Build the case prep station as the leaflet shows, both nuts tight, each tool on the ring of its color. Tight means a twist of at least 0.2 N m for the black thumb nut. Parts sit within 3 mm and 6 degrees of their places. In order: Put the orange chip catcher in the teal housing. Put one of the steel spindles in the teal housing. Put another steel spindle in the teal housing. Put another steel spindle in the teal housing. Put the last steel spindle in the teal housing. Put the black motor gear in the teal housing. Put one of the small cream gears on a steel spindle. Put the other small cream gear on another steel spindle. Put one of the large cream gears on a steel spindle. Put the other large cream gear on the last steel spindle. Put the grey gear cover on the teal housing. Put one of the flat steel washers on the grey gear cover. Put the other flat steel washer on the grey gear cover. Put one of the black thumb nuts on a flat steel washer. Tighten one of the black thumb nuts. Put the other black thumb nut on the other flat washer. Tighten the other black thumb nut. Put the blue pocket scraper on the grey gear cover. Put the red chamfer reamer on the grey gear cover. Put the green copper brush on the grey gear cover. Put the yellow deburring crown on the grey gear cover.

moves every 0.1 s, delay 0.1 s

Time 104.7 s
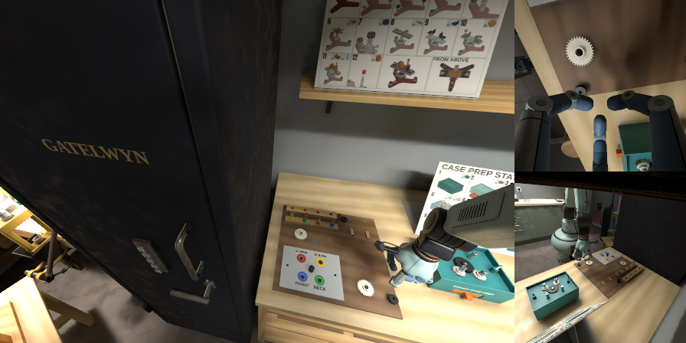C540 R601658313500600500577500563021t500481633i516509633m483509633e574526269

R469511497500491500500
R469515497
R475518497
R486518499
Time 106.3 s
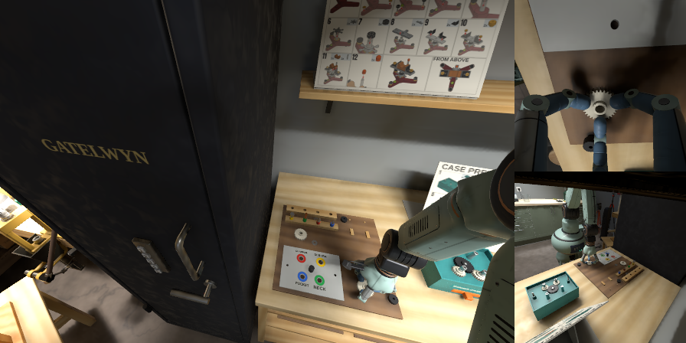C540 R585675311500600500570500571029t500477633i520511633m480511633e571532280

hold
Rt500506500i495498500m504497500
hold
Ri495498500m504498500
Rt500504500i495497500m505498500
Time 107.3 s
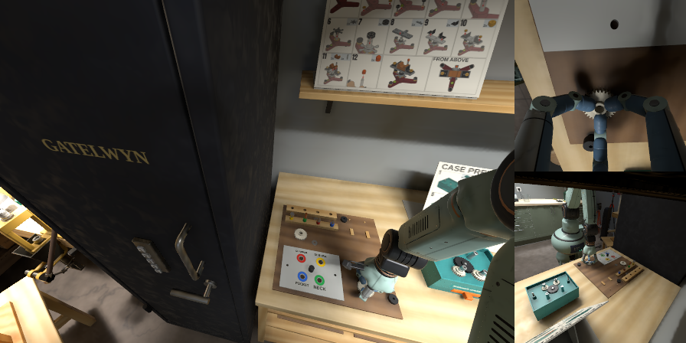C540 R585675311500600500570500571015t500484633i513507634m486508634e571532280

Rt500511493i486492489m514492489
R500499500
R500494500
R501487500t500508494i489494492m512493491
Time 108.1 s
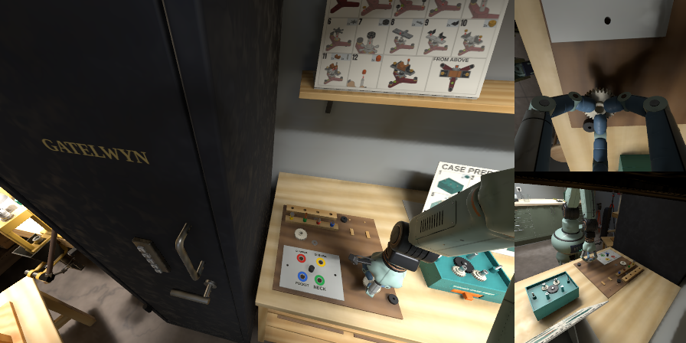C540 R591664313500600500570500572013t500485632i512507632m487508633e571527272

R541480509502492497500
R545483509503487495500
R547485509503485494500t500507495m510493492
R549486510503486494500t500508495i490494493m511493492
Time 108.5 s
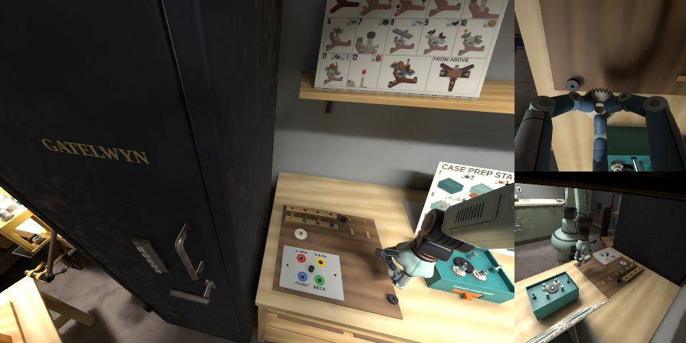C540 R607657316505600504559494581013t500485632i512507632m487508633e574526269

R550488510503487495500t500509494i489493492m512492491
R551489510502488495500t500510493i488492491m514491489
R551490510502489494500
R550491510502489494500
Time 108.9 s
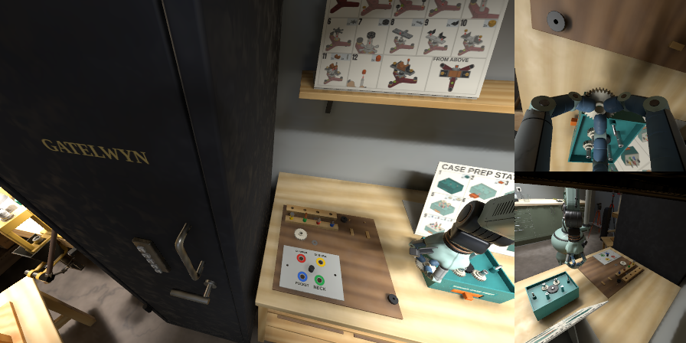C540 R629652321510599509541487590013t500485632i512507632m487508632e581528269

R551491510502488494500i487493491m513491489
R551491510502487493500
R549493510501486492500
R546494509501486492500
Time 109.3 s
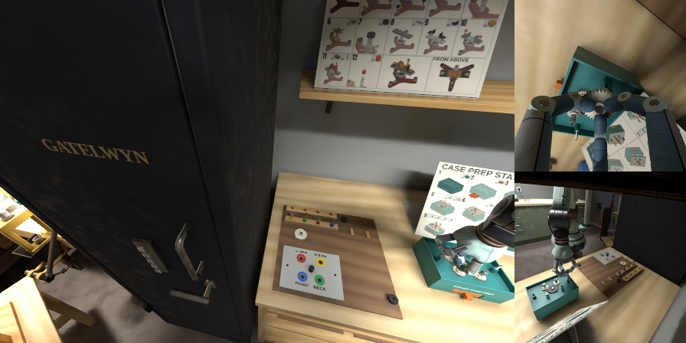C540 R652648326517597515522482596013t500485632i512507632m487508632e589533270

R538496508501489493500
R532498507501492495500
R531502506501495497500
R531506506
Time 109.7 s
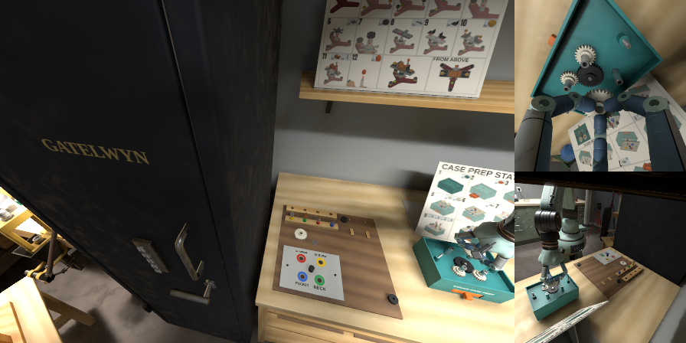C540 R668647330522596519506480598013t500485632i512507632m487508632e597538271

R522511505
R510514502
R501510501
R499504500
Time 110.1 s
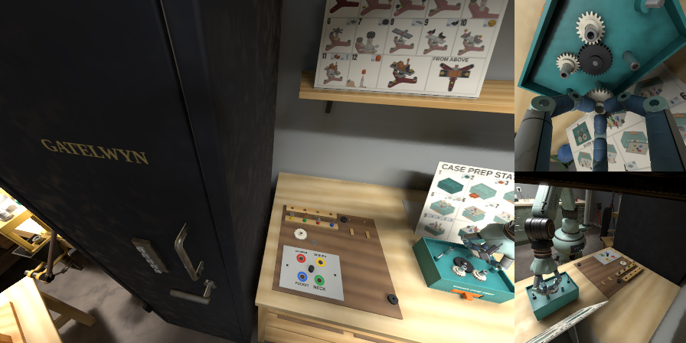C540 R675651331522596519505479598013t500485632i512507632m487508632e603545273

hold
hold
R499501500500502501500
R499502500499503501500
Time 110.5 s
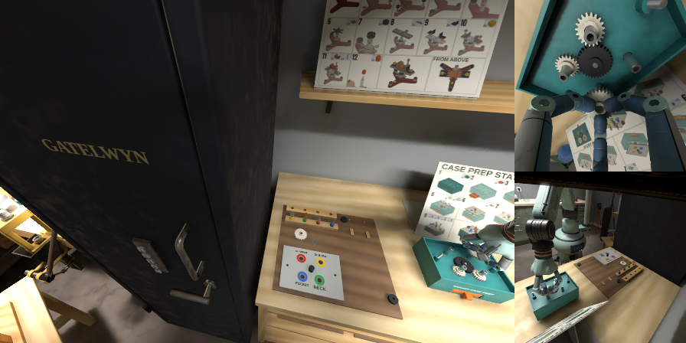C540 R675652331522596519505479598013t500485632i512507632m487508632e604545274

R500503500
R500503500
R501502501m513490489
hold
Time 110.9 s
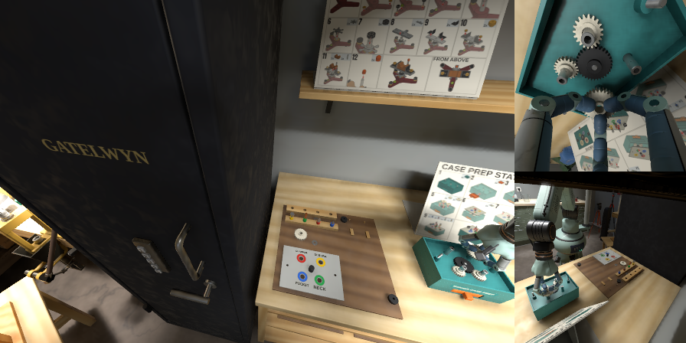C540 R675653331522596518508480598013t500485632i512507632m487508632e604546275

R501500501
R501501501500500501500
R501502501499500503500
R502502501497500504500
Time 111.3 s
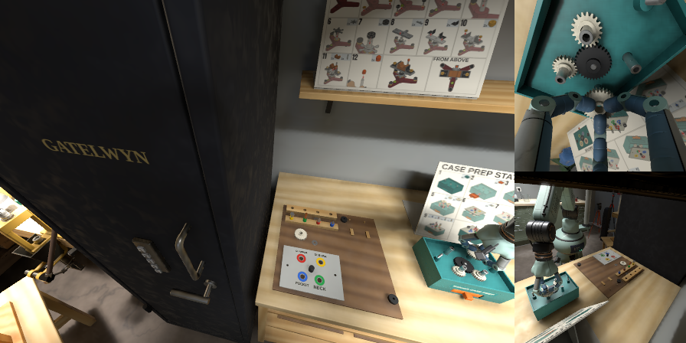C540 R676653332521596518508480598013t500485632i512507632m487508632e605547275

R502502501493500508500
R501501501491500511500
R501501501493500508500
hold
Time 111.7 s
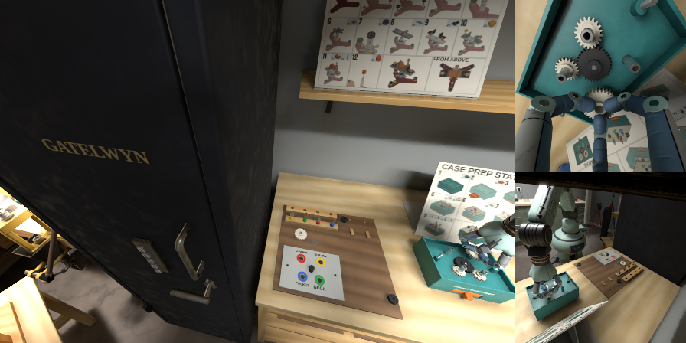C540 R676654332509599508510491599013t500485632i512507632m487508633e608553277

hold
hold
hold
R501501500498500503500
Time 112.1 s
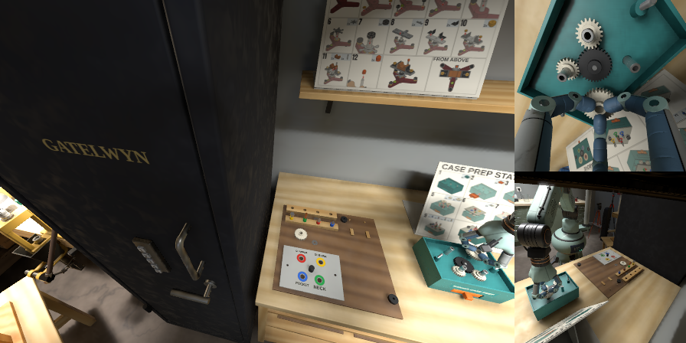C540 R676654332508599507510493599013t500485632i512507632m487508633e609555278

R501501500496500506500
R501501501495500506500
R501501501495500505500
R500506501497500503500
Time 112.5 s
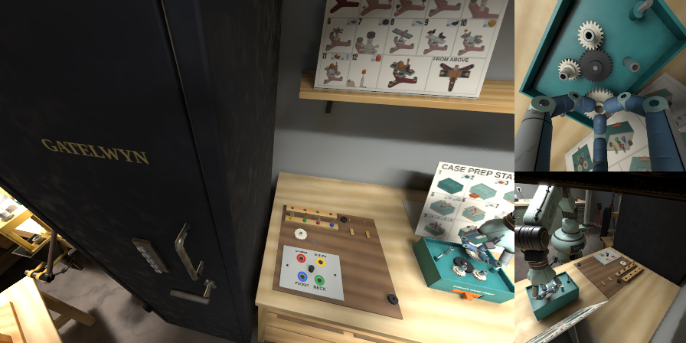C540 R676655332500600500510500600013t500485632i512507632m486508633e613561280

R500510500
R500512500
R500512500
R500511500t500511492i489493491m513489489
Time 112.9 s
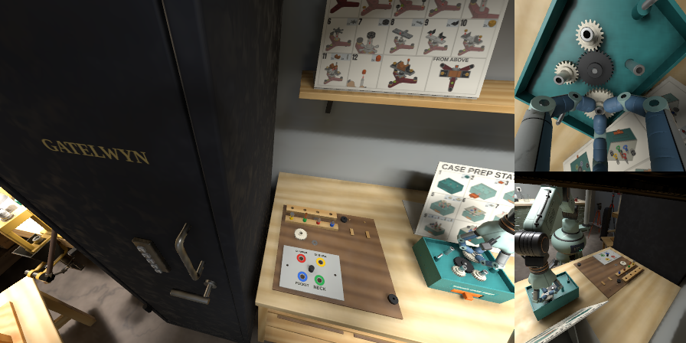C540 R676659332499600499510501600013t500485632i512507632m486508633e614564281

R500509500
R500505500
hold
hold
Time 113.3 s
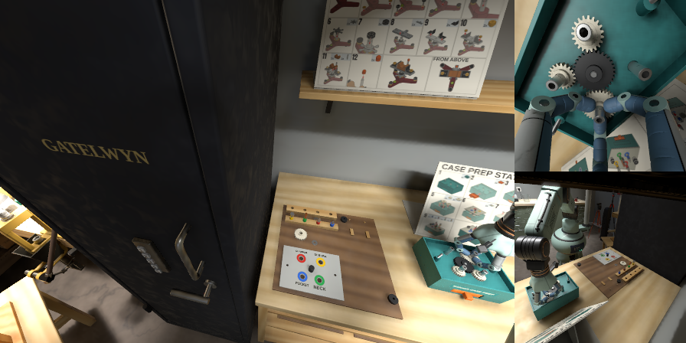C540 R676662332499600499510501600013t500485632i512507632m486508633e614565282

Rt500505496i494496496m507494495
Rt500499500i499500500m501500500
Rt500498500i502501500m498501500
Rt500496500i503502500m497502500
Rt500497500
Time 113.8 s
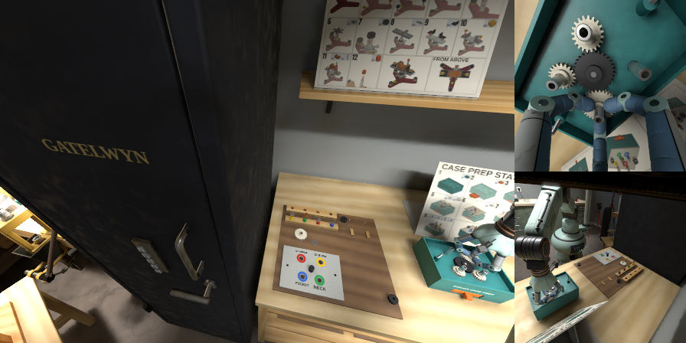C540 R676662332500600499510501600015t500483632i512507633m486508633e614565282

hold
Ri502501500
hold
R500496500
R500488500
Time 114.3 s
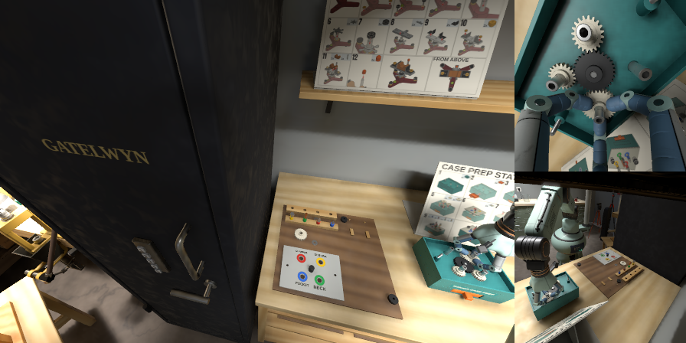C540 R676662332499600499510501600021t500480632i515509632m483509633e614565282

R499481501
R496478501
R487481503
R475487505
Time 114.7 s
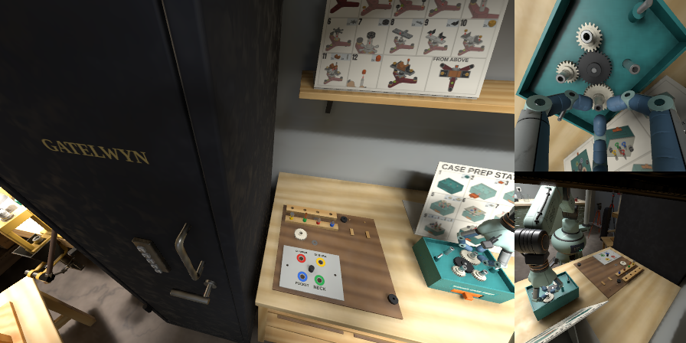C540 R675655332500600499510501600022t500480632i516509632m483509633e613562281

R467492507
R464496508500501501500
R460499509500502501500
R454501510500502500500
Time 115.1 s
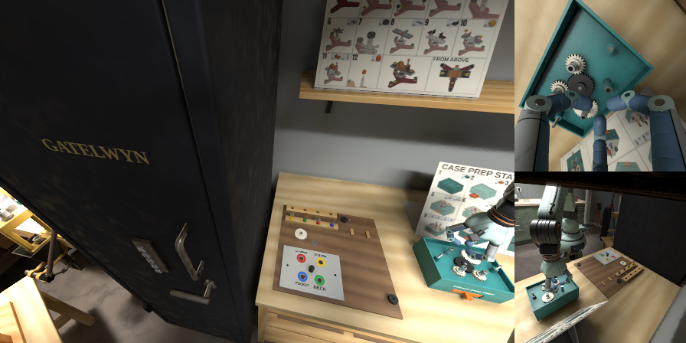C540 R662651335499600499511501599022t500480632i516509632m483509633e605553281

R449501512500502500500
R448502512
R448504512500501500500
R447504511500502500500
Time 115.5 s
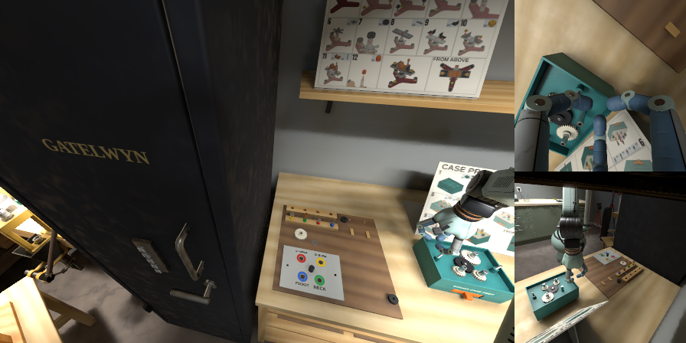C540 R641651339500600499513501599022t500480632i516509632m483509633e594544282

R448504511
R448504511500501501500
R448504512500502501500
R448504512
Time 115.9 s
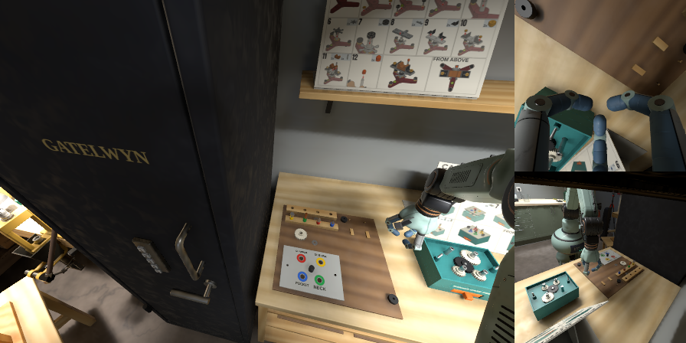C540 R618653344500600499516501599022t500480632i516509632m483509633e582539284

R448505512500501501500
R448504512500501500500
R448504512500502500500
R448504511
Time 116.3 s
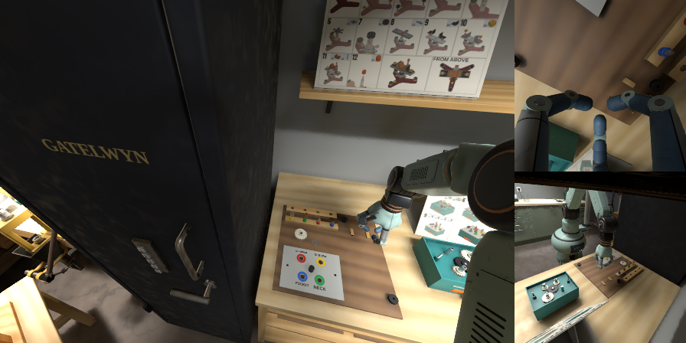C540 R595655349500600499518501598022t500480632i516509632m483509633e572537286

R449505511501501501500
R449505512501502501500
R449506512
R449507511500502500500
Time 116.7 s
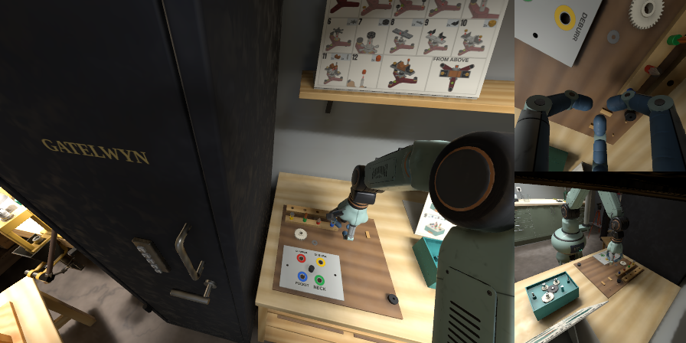C540 R570657354500600500521500598022t500480632i516509632m483509633e560538290

R453507510500502500500
R459507509
R464510508501501501500
R466513508
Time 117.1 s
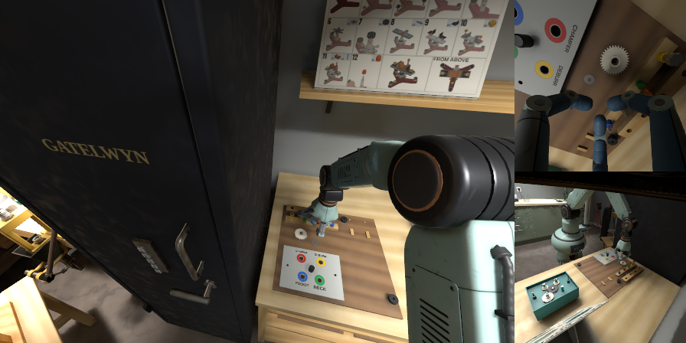C540 R552660357501600499523500597022t500480632i516509632m483509633e553540292

R473516506
R486518504
R496514501
R500506500
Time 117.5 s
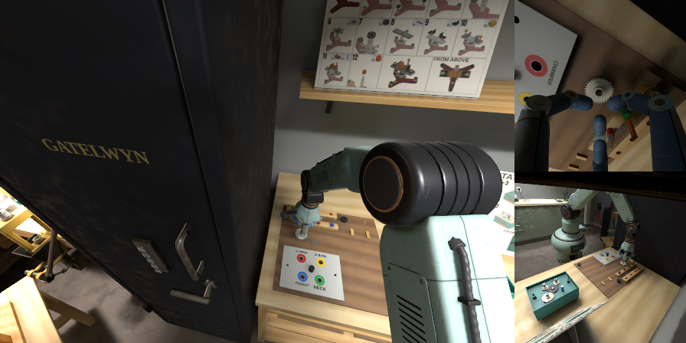C540 R541667360500600500523500597022t500480632i516509632m483509633e548545296

R500501500500500500500
hold
hold
R500502499500502500500t500497500i504502500m497502500
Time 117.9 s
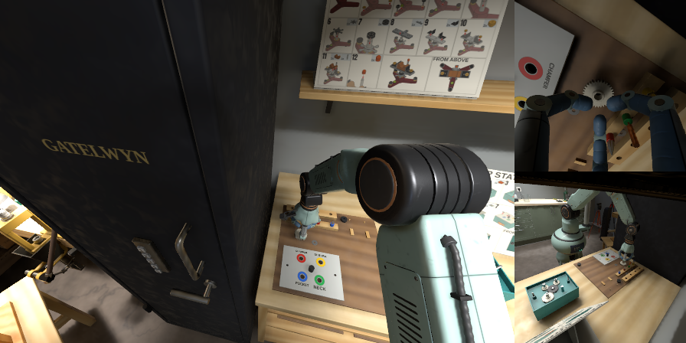C540 R541668360500600500523500597022t500480632i516509632m483509633e547546297

R500504498500505500500
R499507498500506500500t500497500m497502500
R499509499500505500500
R499512499
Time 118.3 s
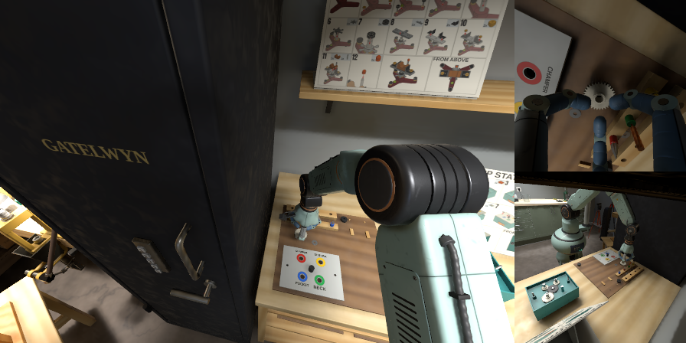C540 R540670359500600500529500596028t500478632i519511632m481511633e547546298

R499513500500501500500
R500509500
hold
hold
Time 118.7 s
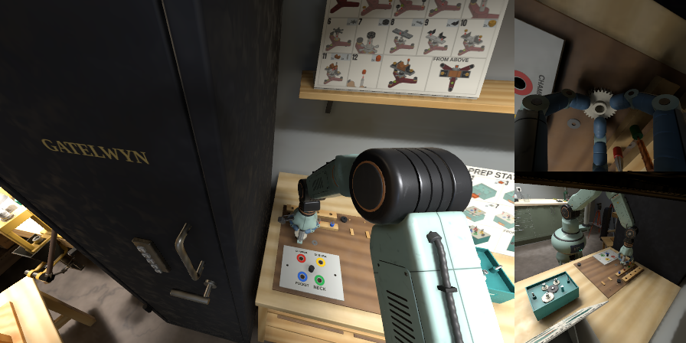C540 R540675359500600500531500595029t500477632i520511632m480511633e547549300

hold
hold
Rt500506500i496498500m504498500
hold
Ri496498500m504498500
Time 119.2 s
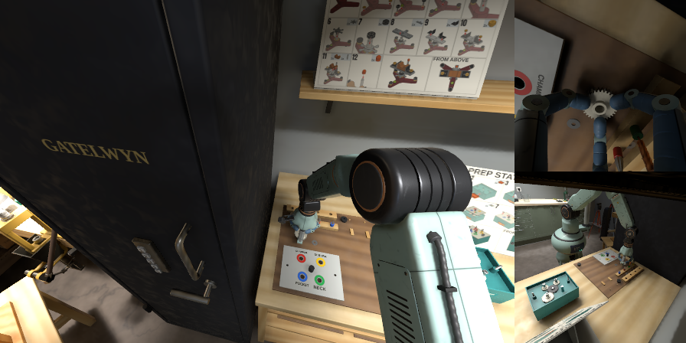C540 R540675359500600500531500595028t500478632i519511632m481511633e547549300

Rt500503500i496498500m504497500
Rt500503500i496498500m504498500
Rt500503500i496498500m504498500
Rt500501500i498499500m501500500
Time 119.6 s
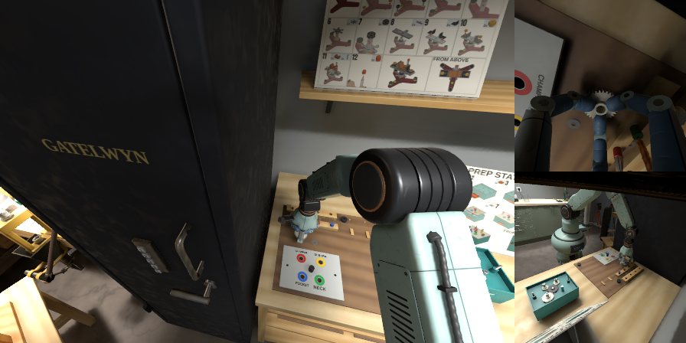C540 R540675359500600500531500595017t500484633i515508633m485508633e547549300

Rt500502497i495497496m505497496
Rt500506495i490494492m510494492
Rt500509493i486492489m514492489
R500497500i487493490
R500490500t500509495
R505485499
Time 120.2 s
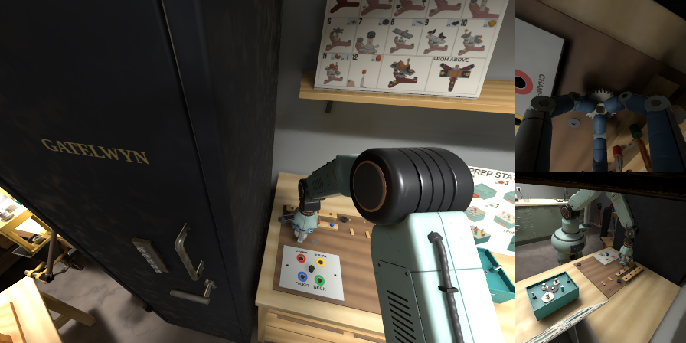C540 R540674359500600500531500595014t500485631i513507632m487507632e547549300

R513483497
R523482495
R531484493
R538486491501500498500
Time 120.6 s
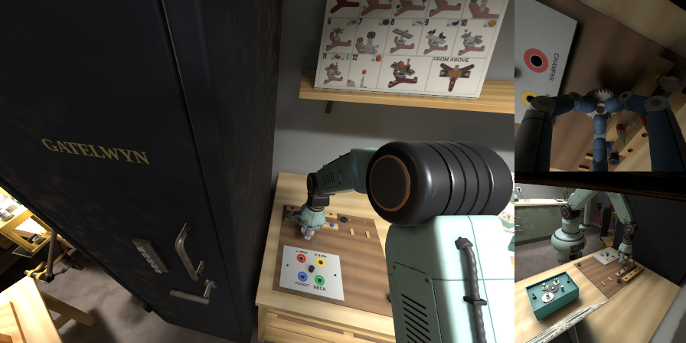C540 R547666358500600500531500595014t500485632i513507632m487507632e550544296

R543487490503501497500
R547487489504501496500
R550488488503501496500
R551489488503501497500
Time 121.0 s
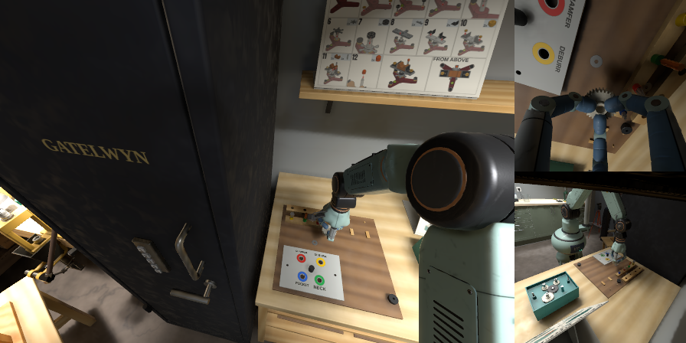C540 R570660353505600505532493594014t500485632i513507632m487507632e560537288

R552490488503501497500
R552490488502501496500
R552490488502501496500
R551490488503500497500
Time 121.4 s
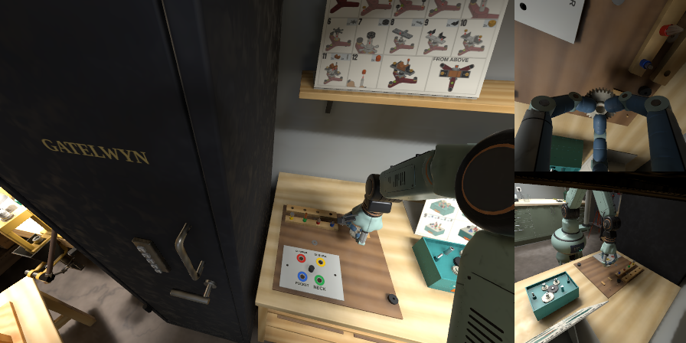C540 R590656349509599509533489594014t500485632i513507632m487507632e566534284

R551490488503500497500
R551490488502501497500
R552490489502501497500
R552490489503501497500
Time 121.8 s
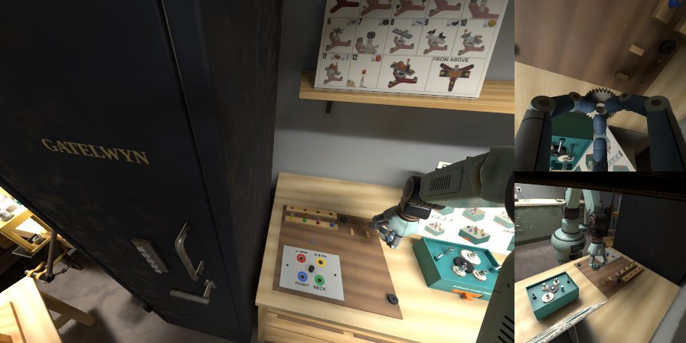C540 R612652344512598513533484593014t500485632i513507632m487507632e574532279

R552490488503501496500
R552491488503501496500
R551493489503501496500
R547495489503501496500
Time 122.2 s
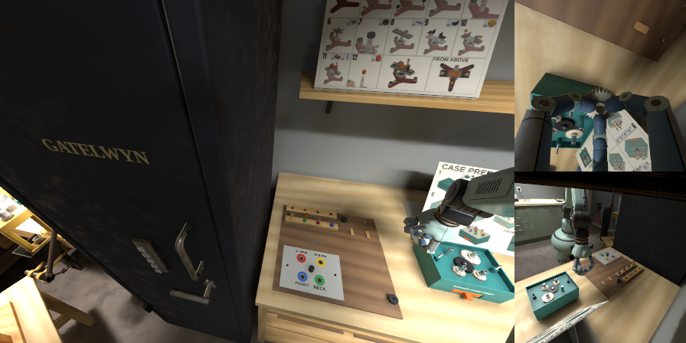C540 R635648340517597517534478592014t500485632i513507632m487507632e582533275

R540496491503501497500
R536499492503501498500
R535504492
R528509494500500499500
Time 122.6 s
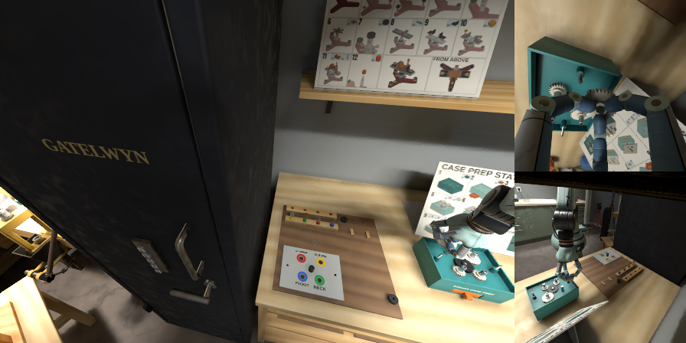C540 R653647336520596521534473590014t500485632i513507632m487507632e590535273

R515514497
R505512499
R500506500
hold
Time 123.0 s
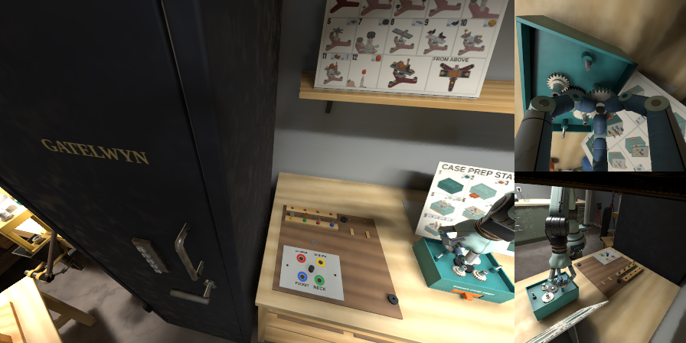C540 R659652335520596521534473590014t500485632i513507632m487507632e595539274

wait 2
R500501499
R500502498499499500500
R500503499
R500503500
